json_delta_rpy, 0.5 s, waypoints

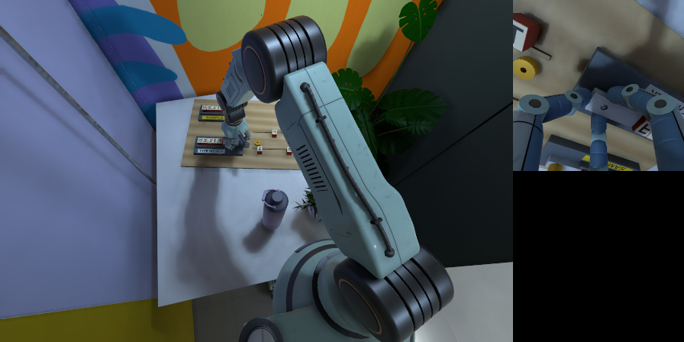R 548 171 798, 8 2 -100, 23 97 4, 21, tips 0 -17 145, 17 10 146, -17 10 146. Base. Head -12 63. Camera 31 197 1545, 44 -9 -89, -21 -98 0

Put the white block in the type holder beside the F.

{"arm": {"position": {"x": 1.1, "y": -0.8, "z": -10.3}, "rotation": {"roll": 0.9, "pitch": 4.2, "yaw": -0.3}, "grip": 0.04, "thumb": {"thumb_x": 0.0, "thumb_y": 2.6, "thumb_z": -1.1}, "index": {"index_x": -15.6, "index_y": -3.2, "index_z": -7.0}, "middle": {"middle_x": 15.8, "middle_y": -3.6, "middle_z": -7.1}}, "base": {"forward": -0.1, "left": -0.1, "turn_left": 0.0}}
